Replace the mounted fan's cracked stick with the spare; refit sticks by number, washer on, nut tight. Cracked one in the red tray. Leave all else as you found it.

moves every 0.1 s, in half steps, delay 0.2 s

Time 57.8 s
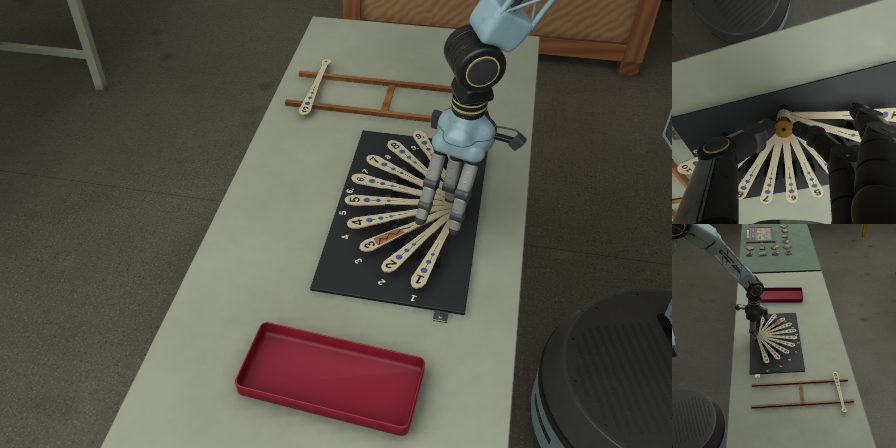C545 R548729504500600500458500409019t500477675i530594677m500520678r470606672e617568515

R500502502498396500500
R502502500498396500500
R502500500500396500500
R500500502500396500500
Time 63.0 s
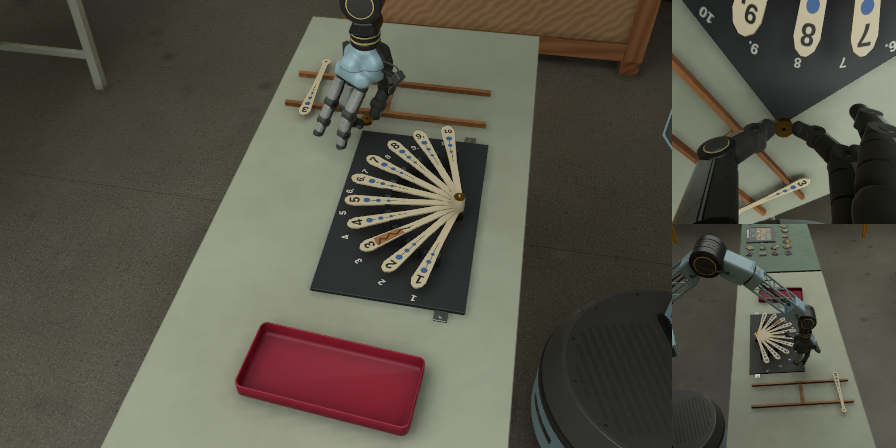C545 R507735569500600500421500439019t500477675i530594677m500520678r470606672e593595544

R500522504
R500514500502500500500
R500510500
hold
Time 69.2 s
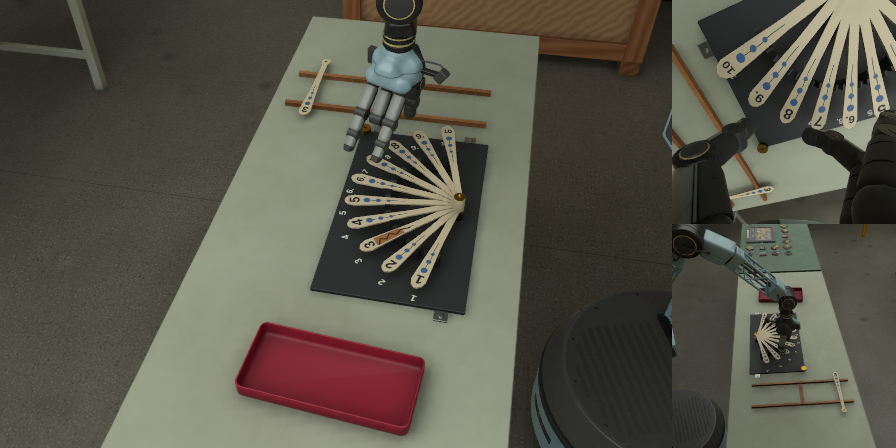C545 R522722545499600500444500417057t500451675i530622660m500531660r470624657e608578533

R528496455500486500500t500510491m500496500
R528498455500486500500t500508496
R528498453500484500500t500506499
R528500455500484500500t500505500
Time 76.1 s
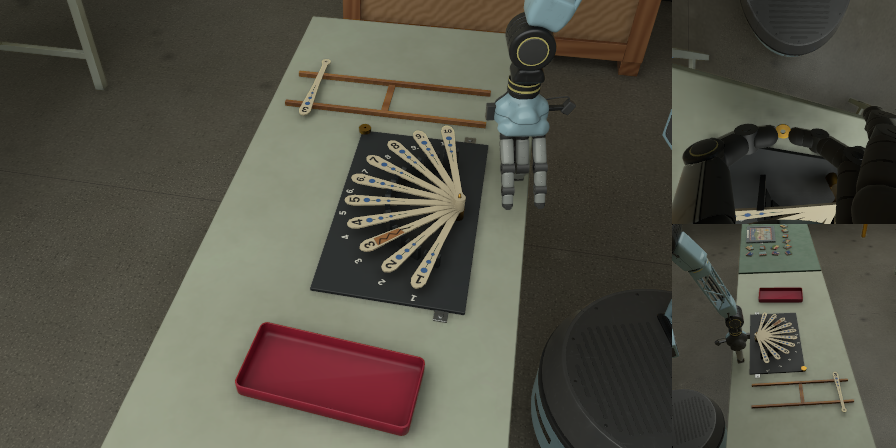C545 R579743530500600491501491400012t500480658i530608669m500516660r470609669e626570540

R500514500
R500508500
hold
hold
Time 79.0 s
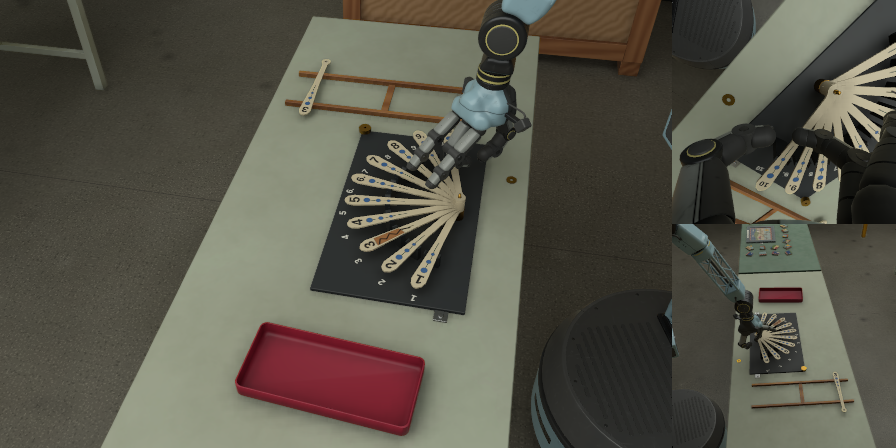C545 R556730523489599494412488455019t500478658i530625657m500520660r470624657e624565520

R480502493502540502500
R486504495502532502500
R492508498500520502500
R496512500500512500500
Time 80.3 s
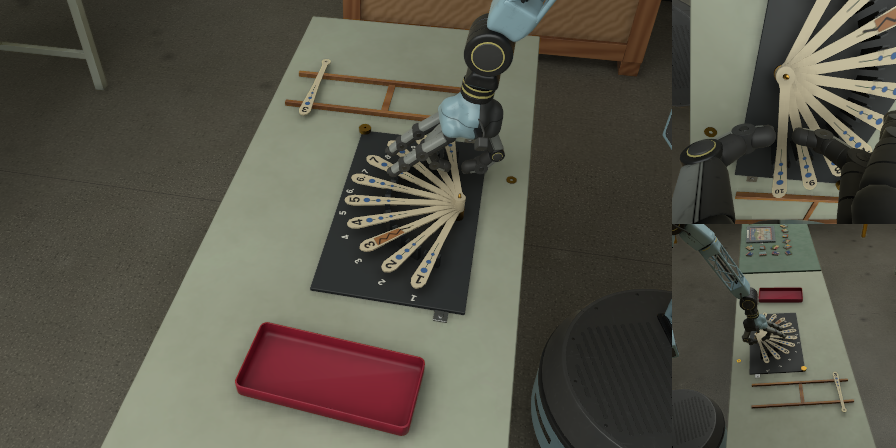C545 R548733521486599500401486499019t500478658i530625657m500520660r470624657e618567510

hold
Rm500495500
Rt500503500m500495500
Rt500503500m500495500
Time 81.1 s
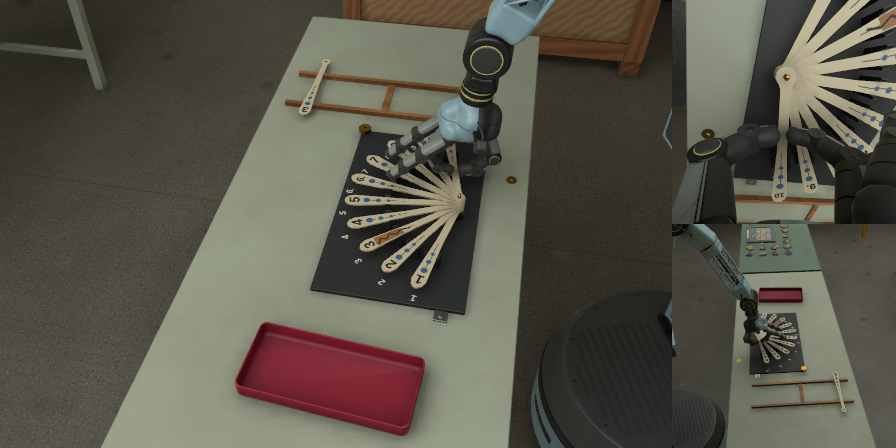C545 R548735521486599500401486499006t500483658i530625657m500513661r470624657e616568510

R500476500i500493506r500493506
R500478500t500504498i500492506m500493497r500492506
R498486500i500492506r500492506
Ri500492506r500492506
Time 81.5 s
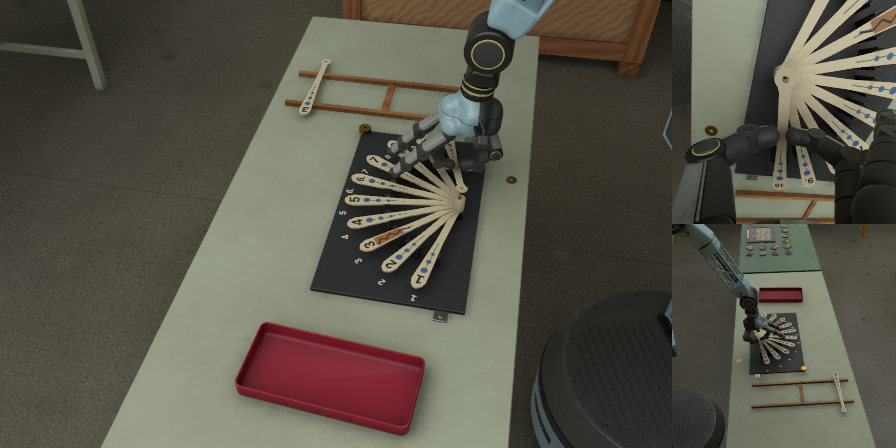C545 R548731521486599500401486499006t500483658i530618662m500512660r470618662e618567509

Ri500492505r500492505
Ri500492505r500492505
R502498500i500493504r500492505
R500486500i500492504r500492505
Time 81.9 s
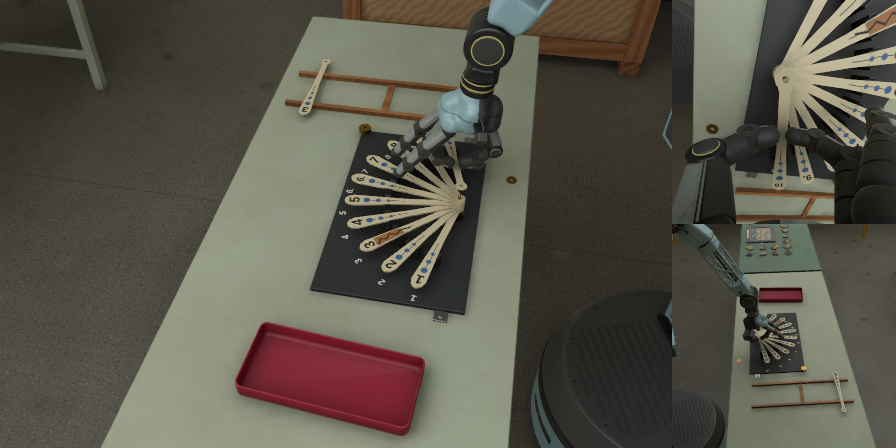C545 R548730521486599500401486499006t500483658i530608670m500512660r470608669e620566509

R498472502
R493454512i500494503r500496502
R483442527500504500500i500494503
R468442551500506500500
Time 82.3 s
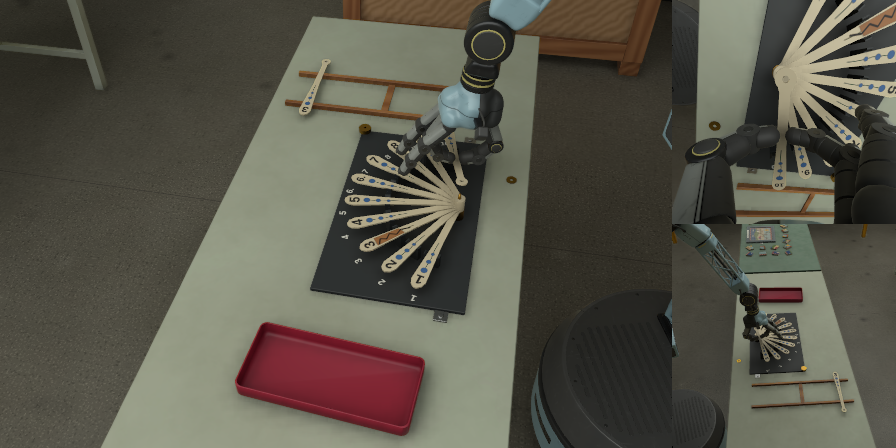C545 R548726521486599500401486499006t500483658i530600674m500512660r470600675e622565509

R455452570500508500500r500498500
R444464583500508500500
R442472591500508500500r500497501
R439478593500508500500
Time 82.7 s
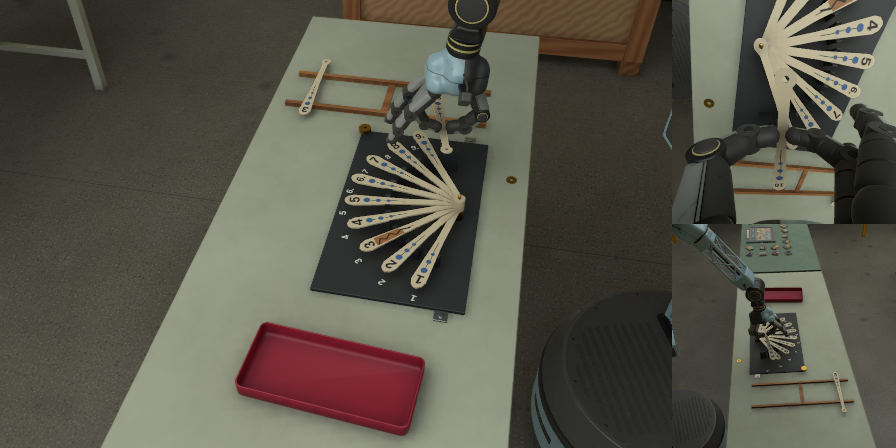C545 R540715533486599500401486504006t500483658i530595677m500512660r470597675e626563511

R439484593500508500500
R439486593502506502500
R439488593502506502500
R439490593500506502500
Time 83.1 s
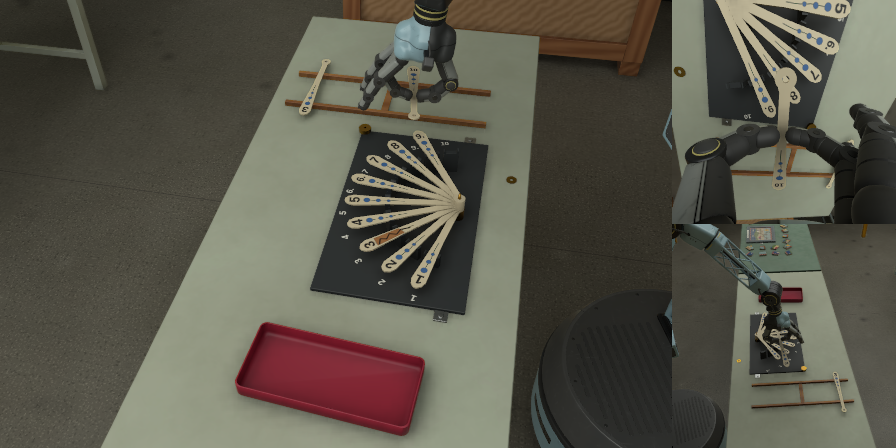C545 R528710552487599501401487510006t500483658i530595677m500512660r470595676e619567518

R439494593500506500500
R439494595502506500500
R439496593502508502500
R441498593502508502500
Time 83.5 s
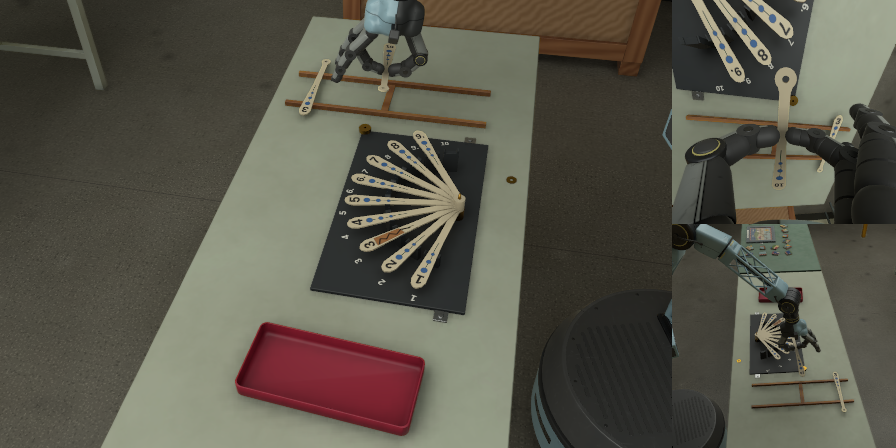C545 R515708572487599501402487514006t500483658i530595677m500512660r470594676e610575526

R444500591500508502500
R448500580500506502500
R455502568502506502500
R463502554502506502500
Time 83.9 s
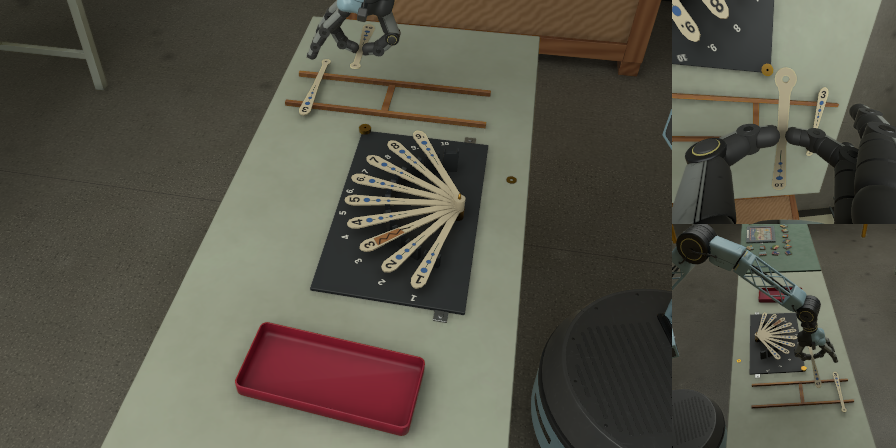C545 R503708592487599502403487519006t500483658i530595677m500512660r470594676e600585536

R472504541502506502500
R480504531
R487502521500504500500
R491502514
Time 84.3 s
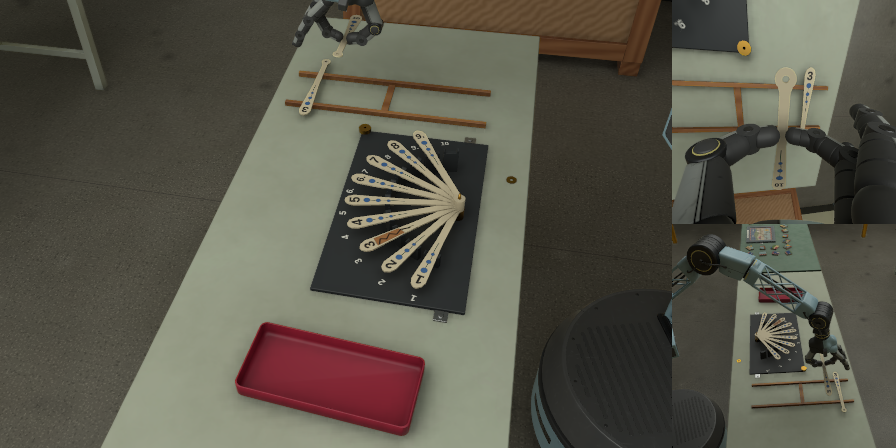C545 R495708602486599503404486523006t500483658i530595677m500512660r470594676e593594542

R494502508
R498500504502500502500
hold
hold
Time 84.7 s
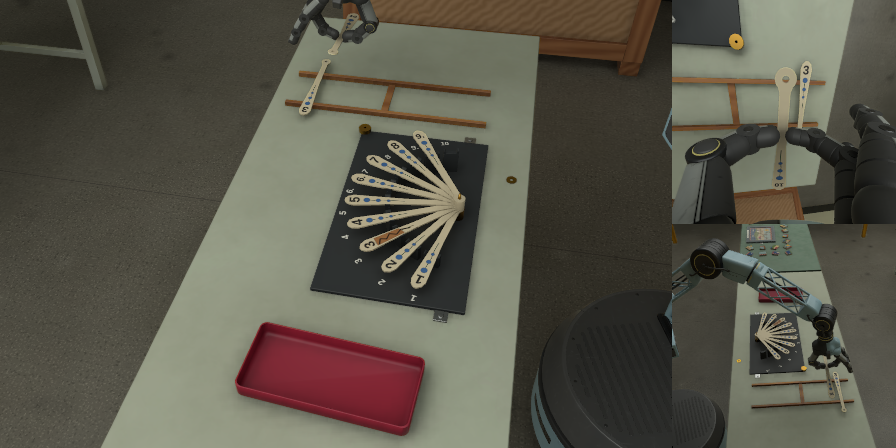C545 R494709605487599503404486524006t500483658i530595677m500512660r470594676e591597544

hold
hold
R500512498
R500528498
R498548500
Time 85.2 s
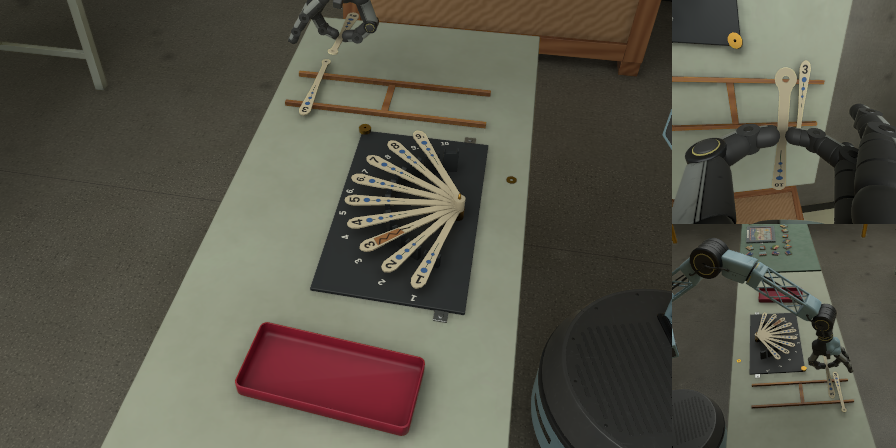C545 R494709605486599504404485524006t500483658i530595677m500512660r470594676e592596544

R498562500
R500568500
R500564500
R500560500
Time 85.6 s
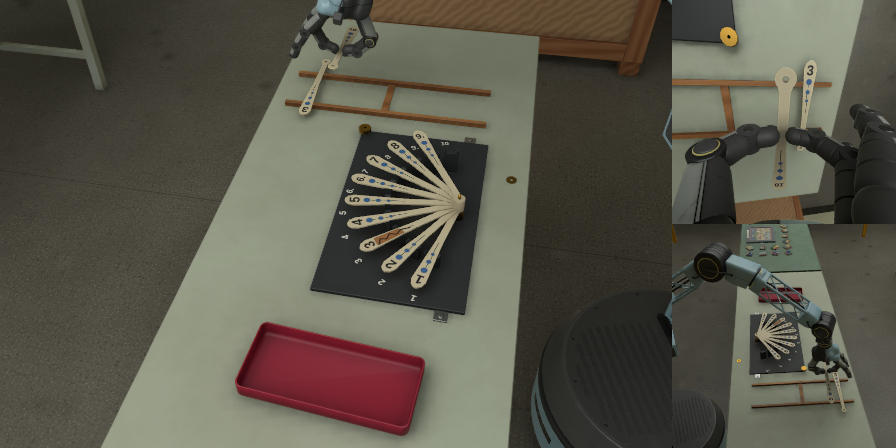C545 R493720605486599503404486524006t500483658i530595677m500512660r470594676e589600546

R500558500
R500554498
R500546498
R502536500
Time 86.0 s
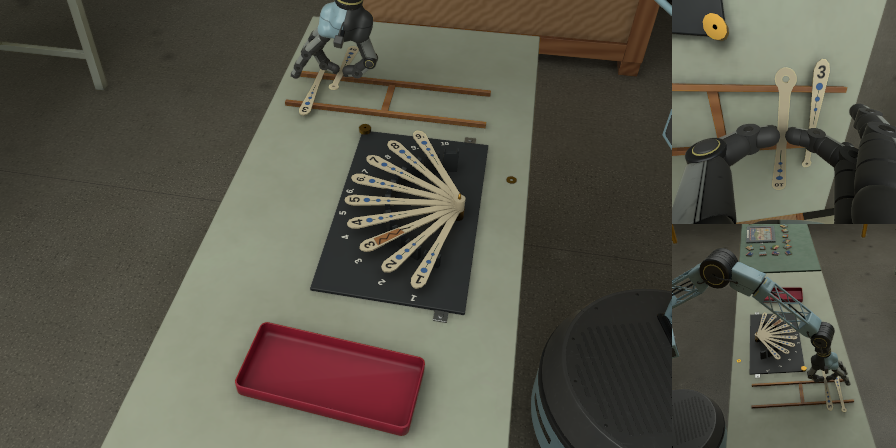C545 R493733605486599503404486524006t500483658i530595677m500512660r470594676e586606548

R502528500
R500516500
R500508500
hold
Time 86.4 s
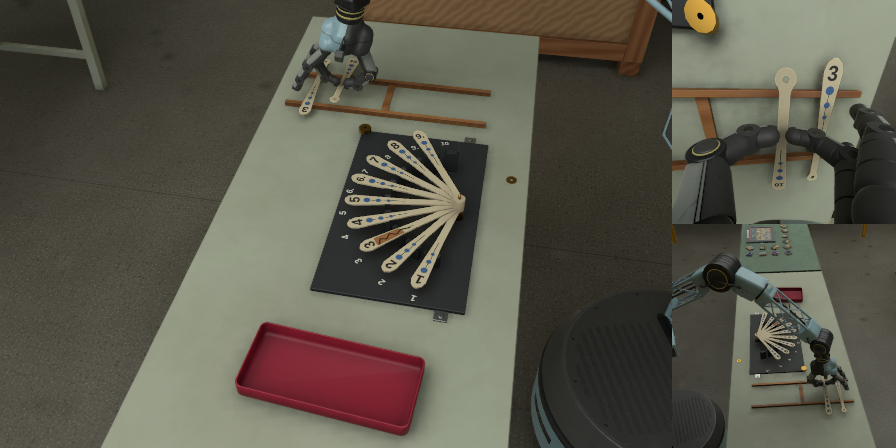C545 R493740605486599503404486524006t500483658i530595677m500512660r470594676e583609549

hold
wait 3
R500508502
R500516502500502500500
R500520502
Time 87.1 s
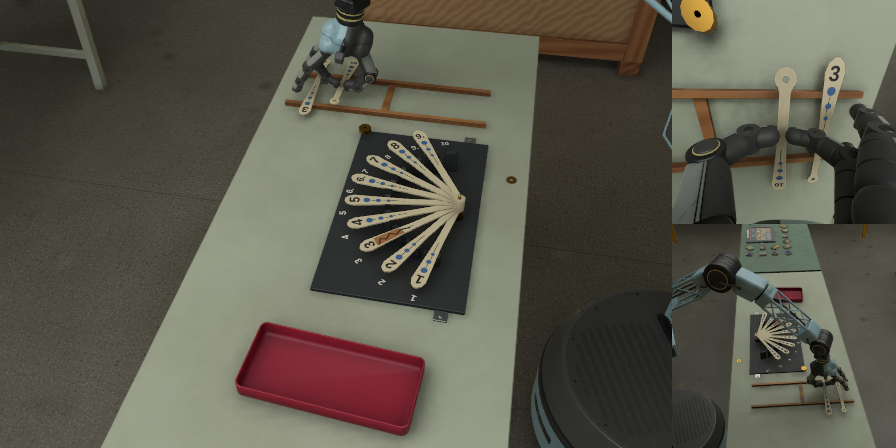C545 R493740605486599503404486524006t500483658i530595677m500512660r470594676e583610549

R500516500
R500512498
R500508498
hold
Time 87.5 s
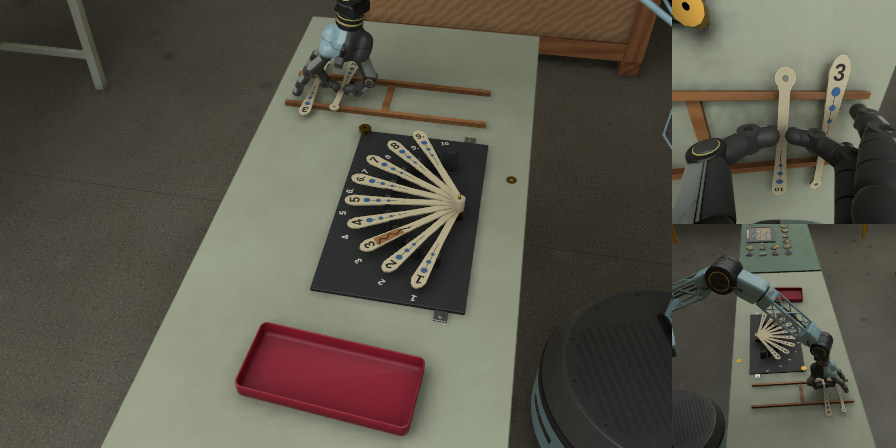C545 R493744606486599504404486525006t500483658i530595677m500512660r470594676e582612550

hold
hold
R500500500t500502499m500496498
R500502500t500501500m500499500
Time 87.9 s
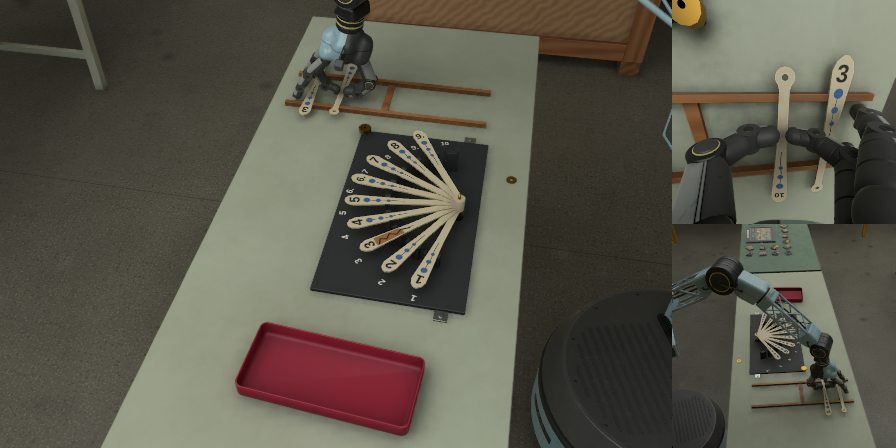C545 R493745605486599504404486525006t500483658i530595677m500512660r470594676e582612550

Rt500499500m500501500
hold
R502500500t500498500m500502500
Rt500496500i500512493m500506500r500513494
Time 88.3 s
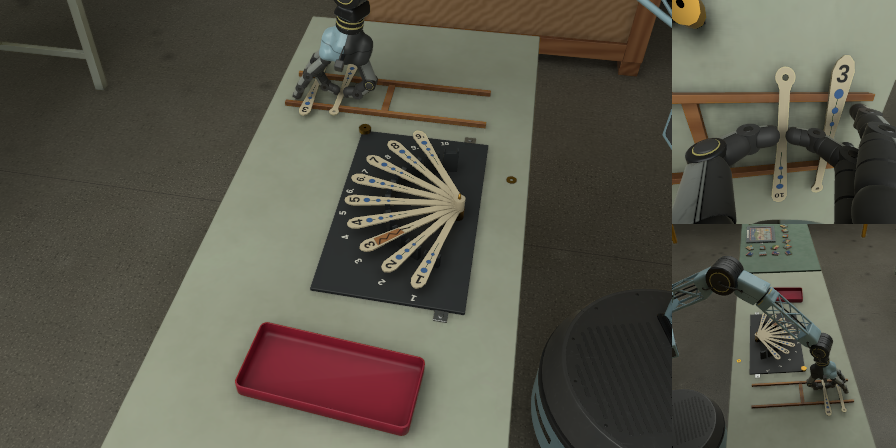C545 R493745605486599504404486525006t500482658i530595677m500512660r470594676e582613550

R502498500t500495500i500519490m500507500r500520489
R502496500t500497500i500523486r500519489
R502486498i500515489r500514490
R504474494500498500500r500510492
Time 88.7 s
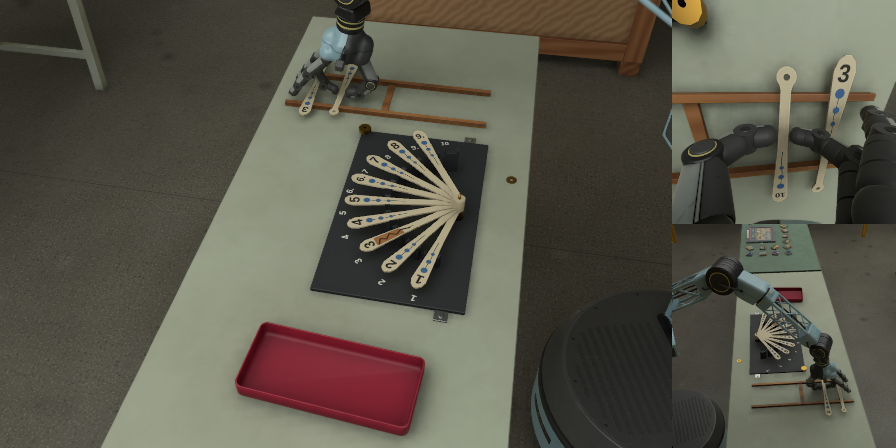C545 R493745605486599504404486525016t500478658i530610669m500518660r470609669e582612550

R511458479500492500500i500505496r500505496
R524448459500486500500i500508493r500505496
R537448436500484500500r500505496
R548456418500482498500r500504497
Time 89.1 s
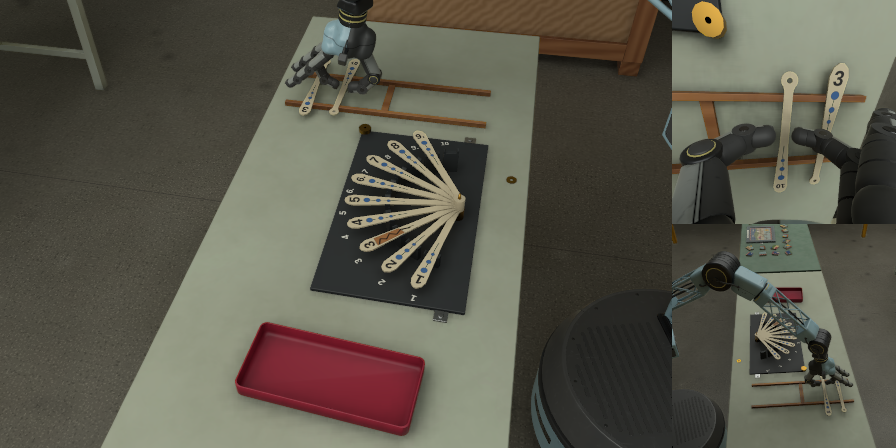C545 R495739603486599503403485522019t500478658i530618663m500520660r470620661e584608549

R550466408498482498500i500505496
R554474409498484498500
R556480409498486498500i500503497
R555484405500486498500i500501499
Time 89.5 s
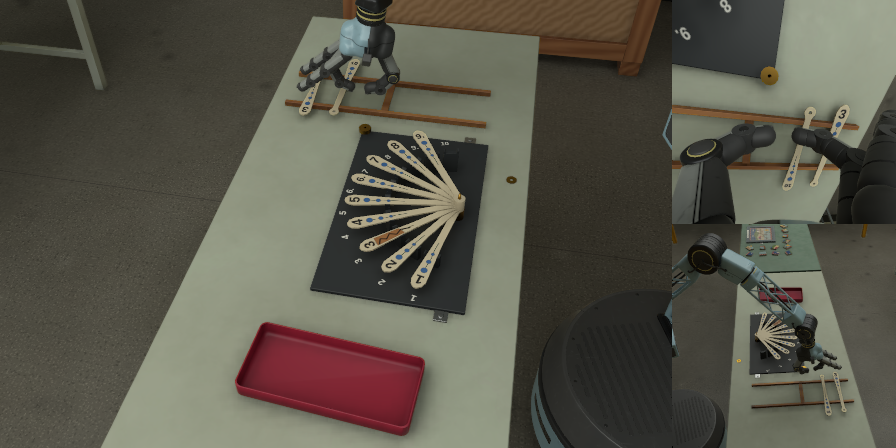C545 R505730585485599501402485509019t500478658i530623658m500520660r470624658e593593541

R555488404500486498500
R557490405498486498500
R557492405498486500500
R557496405498486500500
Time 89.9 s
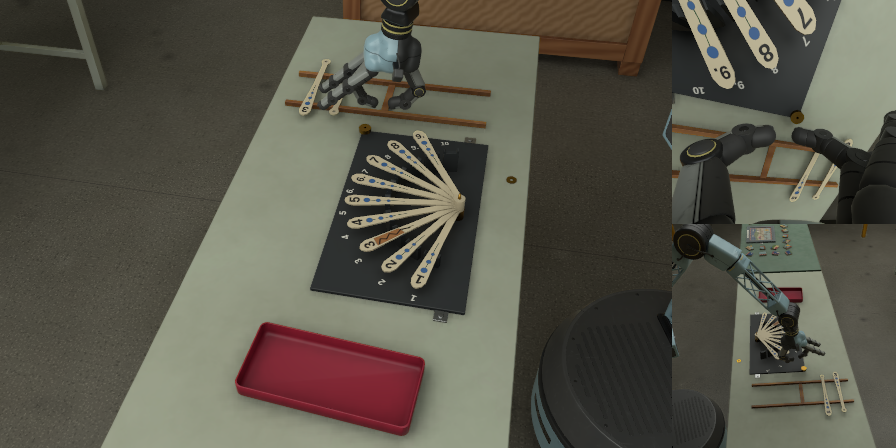C545 R517728565485599500401485499019t500478658i530625657m500520660r470624658e602582532

R555498405500486498500
R555502406500486498500
R552504408498486498500
R552506412498486498500
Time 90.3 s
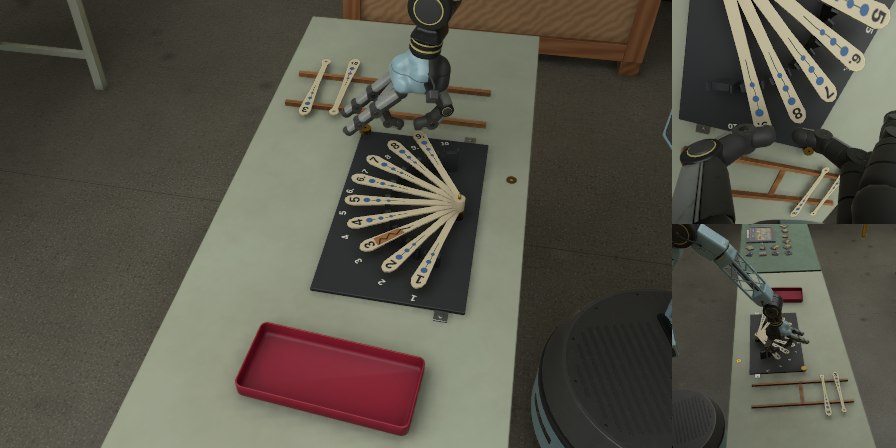C545 R528727545485599499402485489019t500478658i530625657m500520660r470624658e610574524

R546508422498484498500
R539510434500484500500
R530514449500486500500
R522516463498488500500
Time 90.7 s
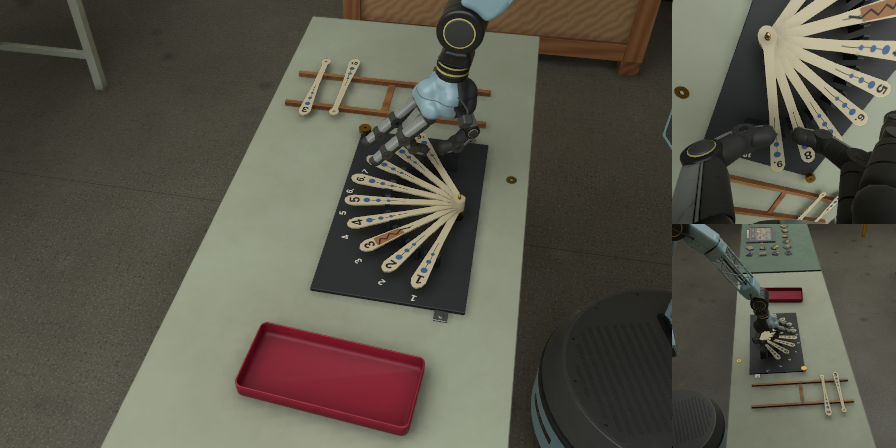C545 R539728528486599497404486478019t500478658i530625657m500520660r470624658e616569517

R513518477498492498500
R507516486
R504514494
R502508498
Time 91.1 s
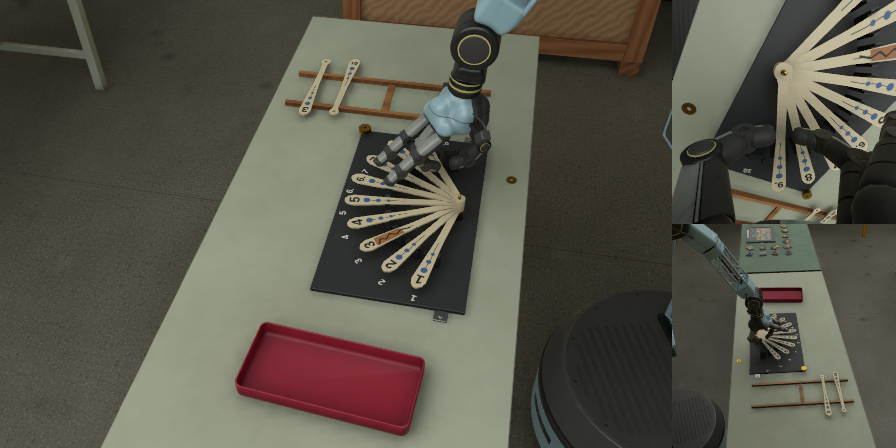C545 R543732521486599496405486471019t500478658i530625657m500520660r470624658e616568516

hold
R500502500
hold
hold
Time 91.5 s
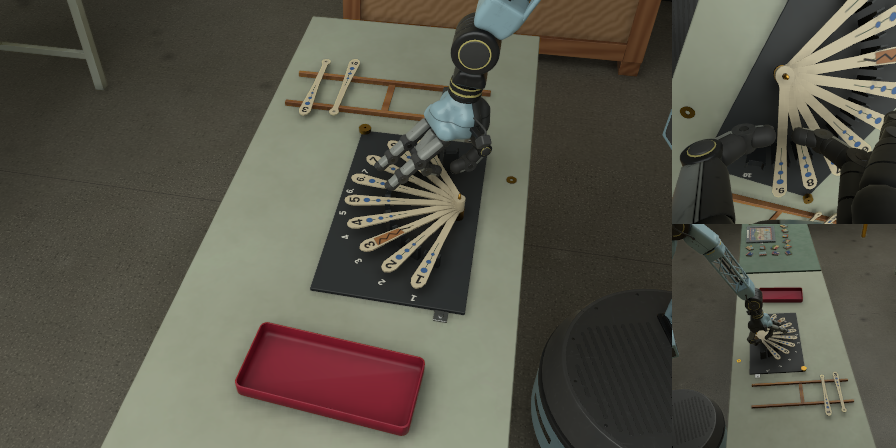C545 R543733520487599496405486471019t500478658i530625657m500520660r470624658e615569516

hold
R500508500500498500500t500504500m500496500
R498516500t500505500m500494500
Rt500505500
Rt500504500m500494500
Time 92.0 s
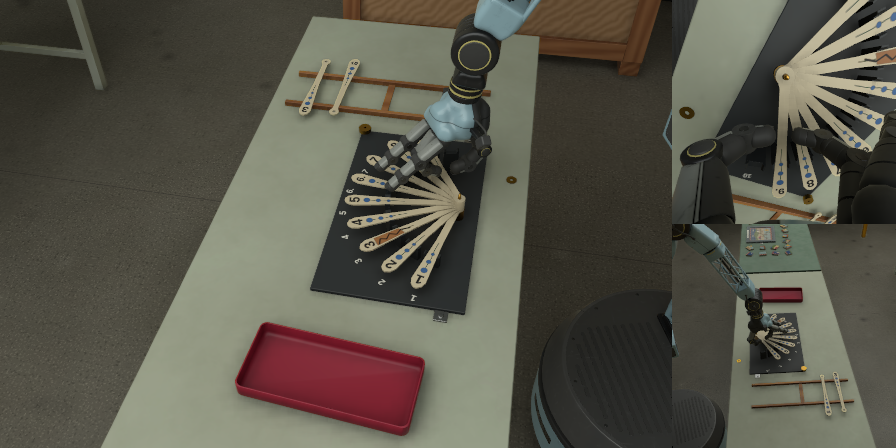C545 R543734520487599496406486470017t500478658i530625657m500519660r470624658e615570516

R500498500t500503500m500494500
Rt500503500m500494500
Rt500500499m500498498
R500500500t500502498i500496503m500496496r500499501
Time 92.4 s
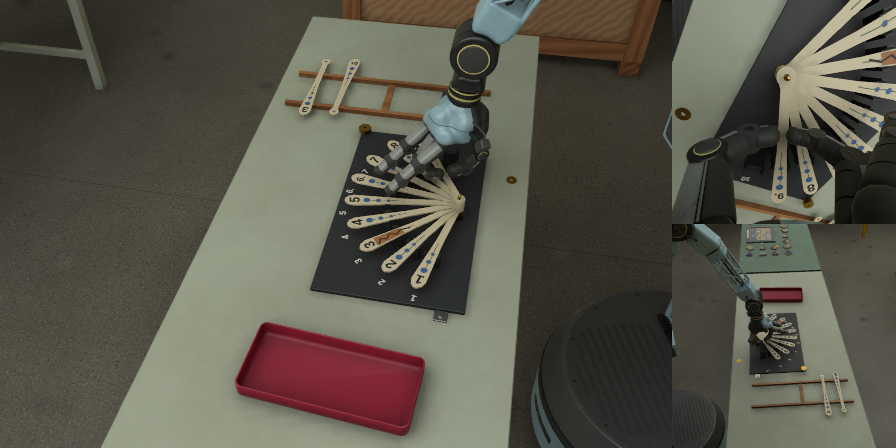C545 R543736520487599496406486470005t500483658i530625657m500512661r470624658e613570516

R500492500i500493506m500495496r500496503
R500480500t500503498i500493506m500494497r500494505
R500472500t500504498i500492506m500493496r500493506
R500474500i500492506m500492496r500492506
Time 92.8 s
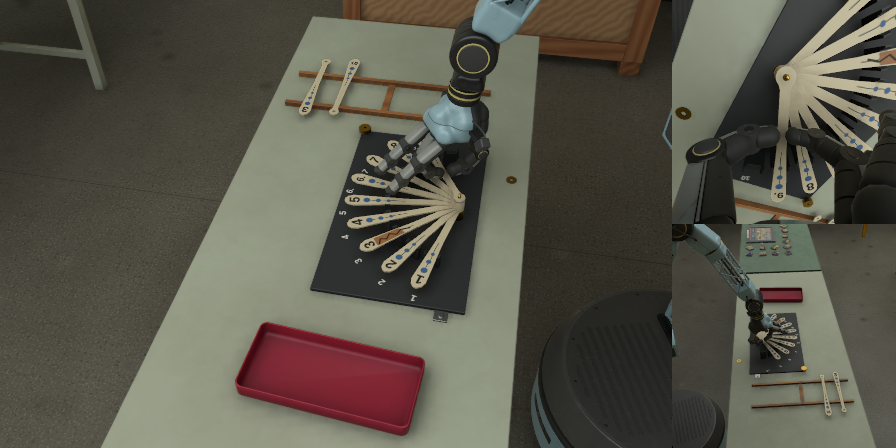C545 R543735520487599496406486470005t500483658i530620661m500512660r470620661e614570516

R500484500i500492506r500492506
Ri500492505r500493505
Ri500492505r500493505
Ri500492505
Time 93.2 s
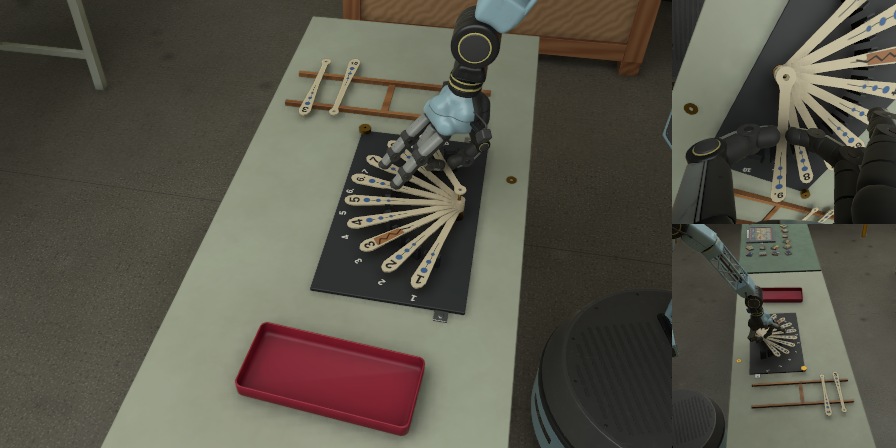C545 R543730520487599496406486470005t500483658i530611668m500512661r470612668e617568515

R500498502i500492505r500498501
R498490506500502500500
R493478514500504500500
R484468535500510500500i500499500r500497501
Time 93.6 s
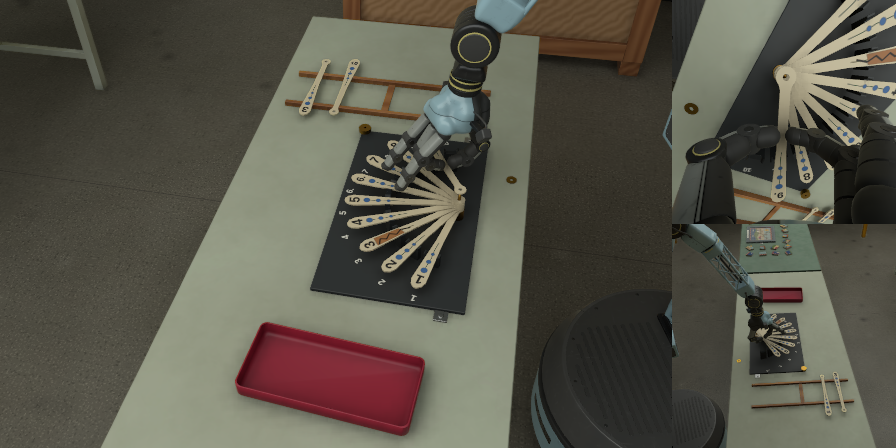C545 R543730520487599496406486470005t500483658i530601674m500512661r470606672e617568515

R473464559500516502500
R462468580500518502500r500495503
R458476592500518500500i500498501r500494503
R455484598500518500500
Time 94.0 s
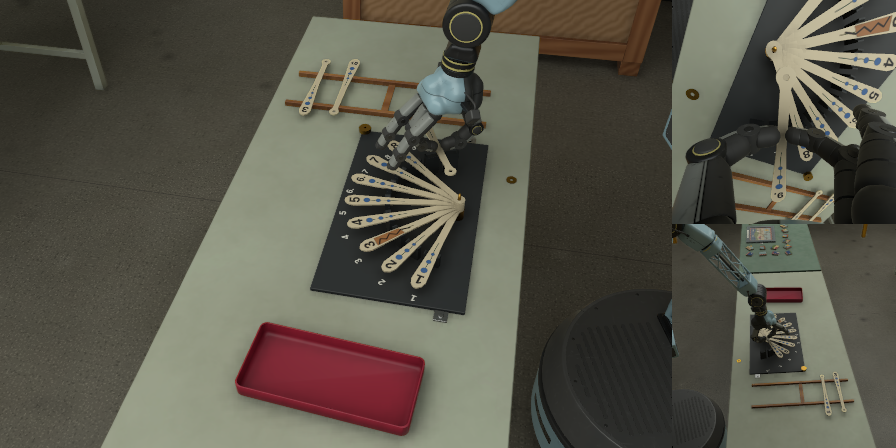C545 R539724529486599497403485478005t500483658i530599675m500512661r470603672e620567516

R455490598500516502500
R455496598500514502500i500498500r500497501
R455500600502514502500
R453504600502514500500
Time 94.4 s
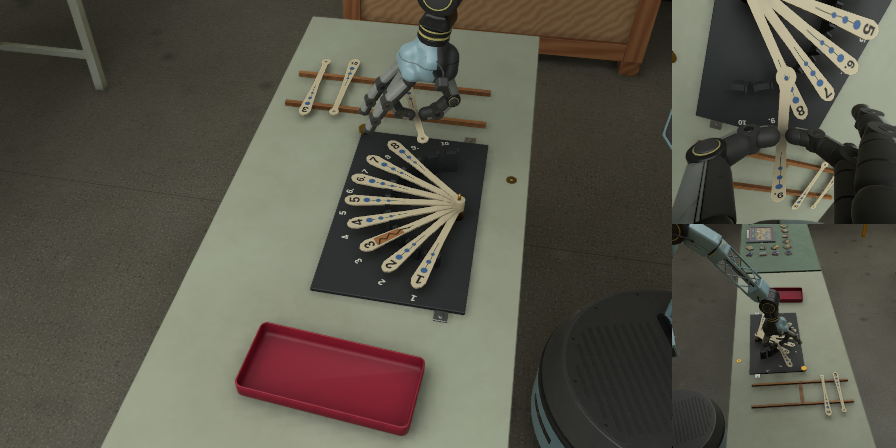C545 R529720549485599498402485490005t500483658i530597676m500512661r470597675e617570523

R455506598502514500500
R455510598500514502500
R457516598500516502500
R455522596502516502500
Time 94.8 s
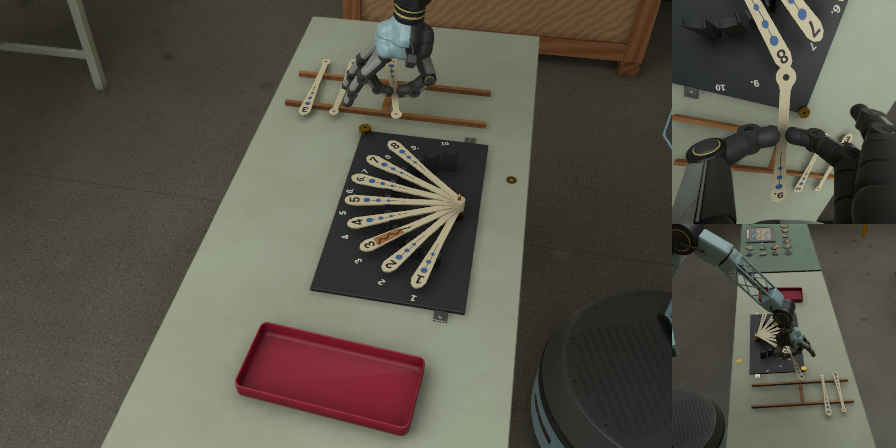C545 R520721570485599500401485500005t500483658i530595676m500512661r470595676e609577532

R456528592502516502500
R460536588502516502500
R466544580502518502500
R473552559502516502500
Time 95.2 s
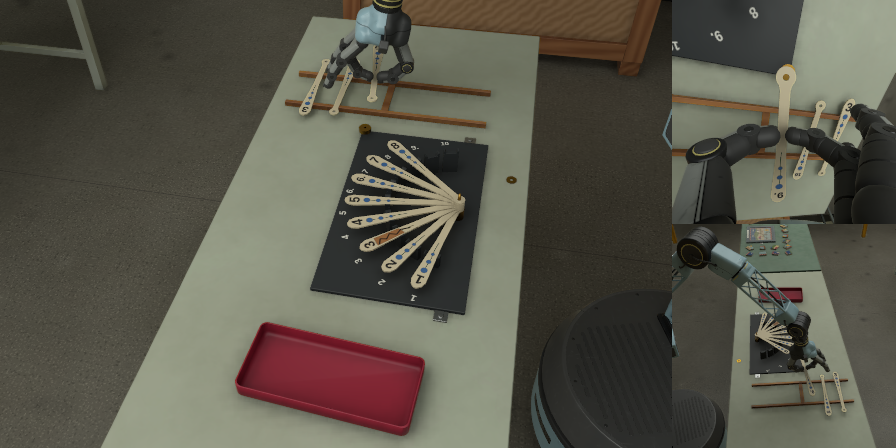C545 R511726591485599501402485512005t500483658i530595676m500512661r470595676e600587541

R480556537502512502500
R491554520
R498548508502502502500
R500536500
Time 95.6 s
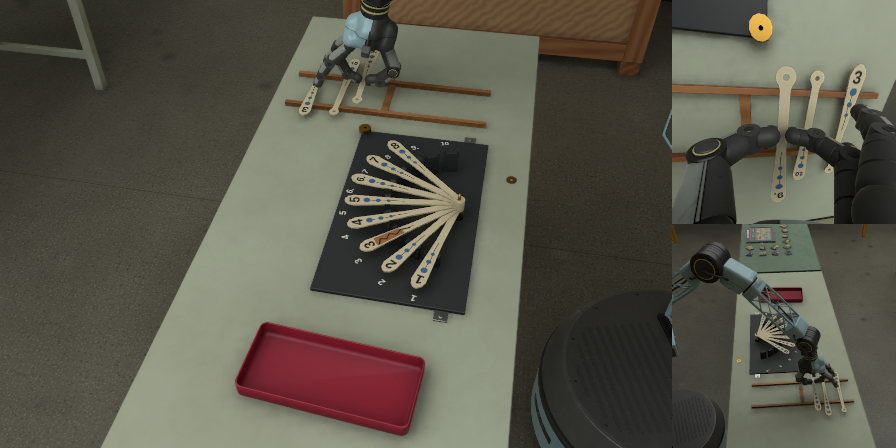C545 R505737602485599503404484522005t500483658i530595676m500512661r470595676e592598548

R502526498
R502516498
R500508500
R500502500
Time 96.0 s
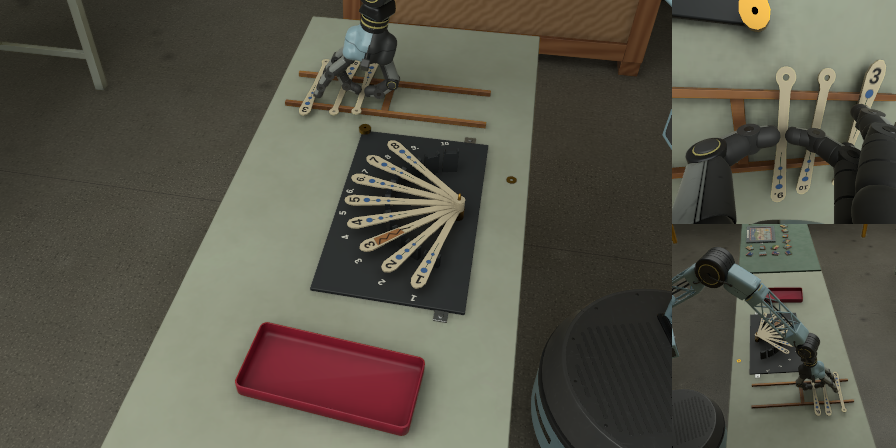C545 R505744603484599504404484522005t500483658i530595676m500512661r470595676e589603550

hold
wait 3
R500502500t500502499m500496497
R500506500500502500500t500500499m500499500
Rt500499500m500501500
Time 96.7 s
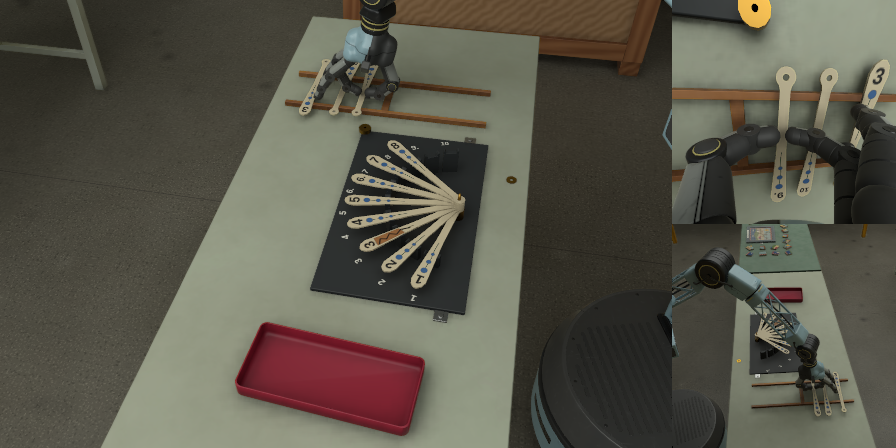C545 R505745603484599504404484522005t500483658i530595676m500512661r470595676e589603551

hold
R502500498t500498500m500502500
Rt500498500m500502500
Rt500495500i500502499m500506500r500502499
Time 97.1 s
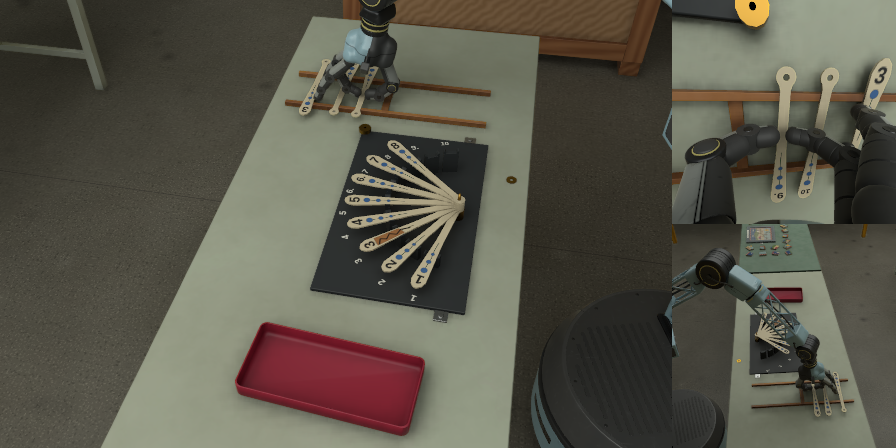C545 R505746603484599504404484523006t500483657i530595676m500512661r470595676e589604551

R500496500t500495500i500514493m500507499r500515492
R502486498t500497500i500517491r500517491
R502474494500498500500i500519488r500516490
R507458482500490500500i500515489m500501500r500515489
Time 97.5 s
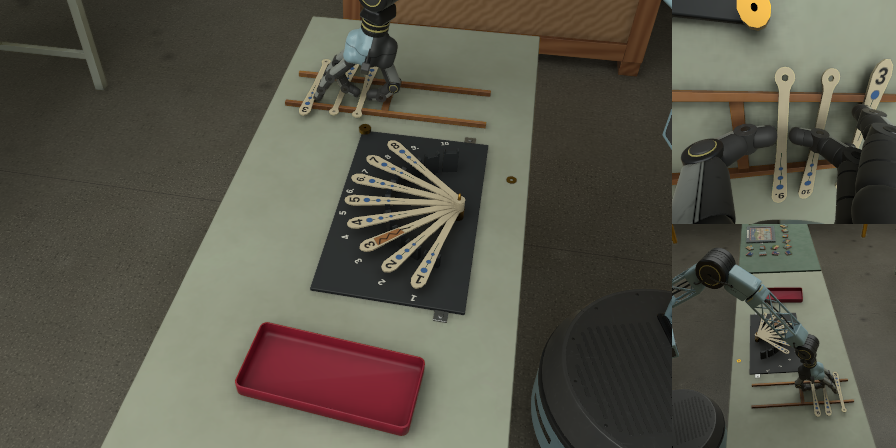C545 R505746603484599504404484523015t500479658i530600674m500517660r470600674e589603551

R514448467500482500500i500512491r500512491
R523448443500476500500r500508493
R530454421498474500500i500503497e536444464
R534462410498474498500r500503497e536446458
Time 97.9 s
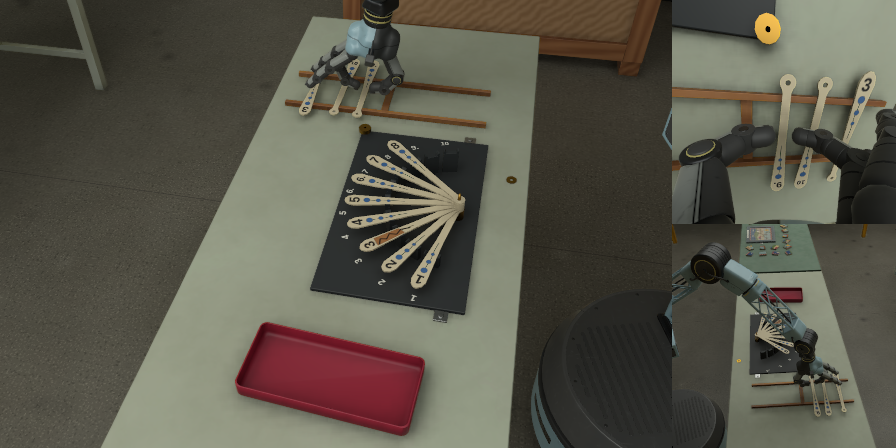C545 R507738599484599503403483516019t500477657i530621660m500520660r470621660e593597548

R537470404500474498500i500501499r500503497e536450460
R539478402500476498500i500505496r500503497
R539482402498478498500i500505496r500503497
R539488402498478498500r500503497
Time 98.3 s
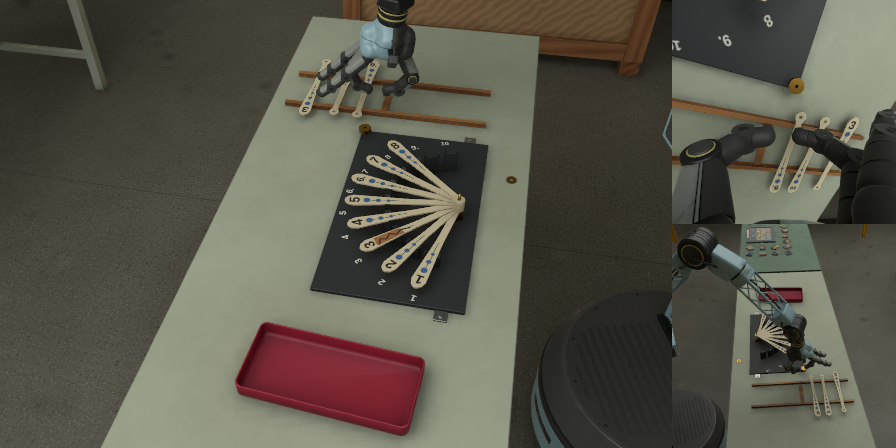C545 R514730581483599500401483497019t500477657i530620661m500520660r470621661e601586540

R539490400498478498500r500503497
R539494400500480498500
R539496402500480498500r500503497
R539500402498478498500
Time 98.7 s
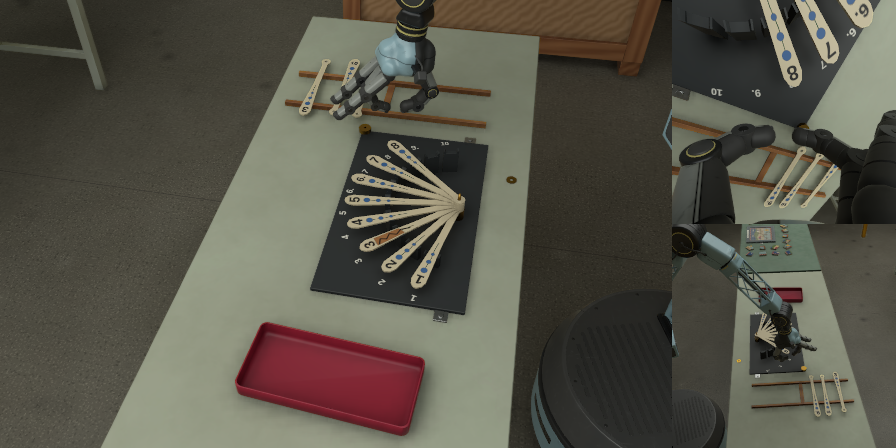C545 R522727560484599497403484481019t500477657i530624658m500520660r470618663e608577533

R539502402498476498500
R537506406500476498500
R534510412500476498500
R528512425498478498500r500506495
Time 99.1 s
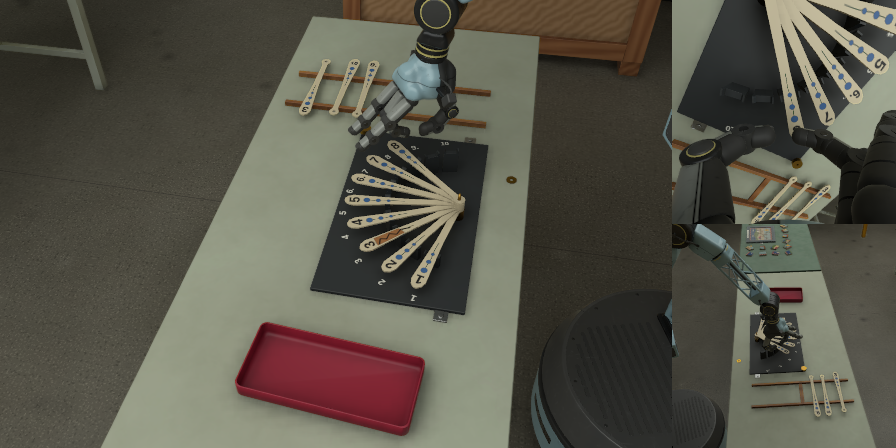C545 R530727539485599495407485466019t500477657i530623658m500520660r470616665e613572525

R523514441498480498500
R518516455498482498500r500505496
R514518467500484500500r500505496
R507518480500490500500r500505496
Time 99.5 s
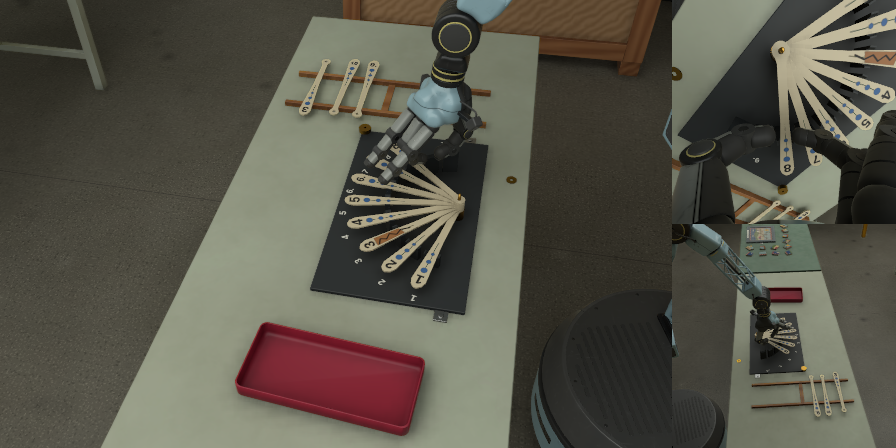C545 R537729523487599493414486451019t500477657i530623658m500520660r470617663e615570520

R504518490500494500500r500505496
R502514496
R500510500
Rr500502498
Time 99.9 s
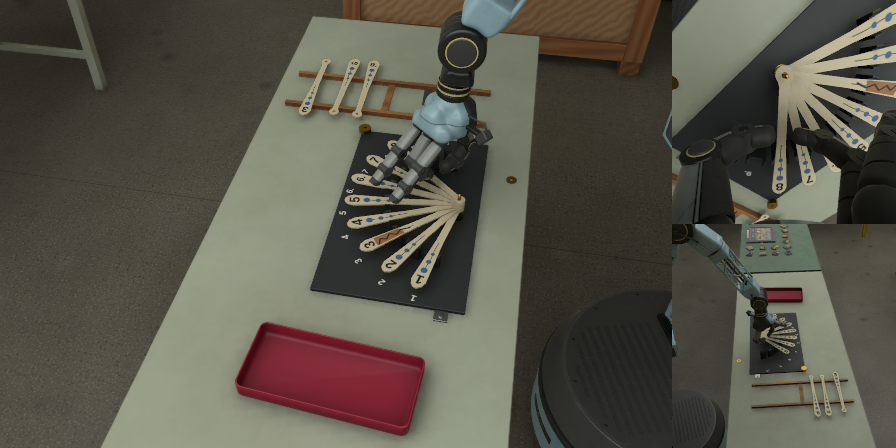C545 R539733518488599492418486444019t500477657i530623658m500520660r470623659e613571520

hold
hold
hold
hold
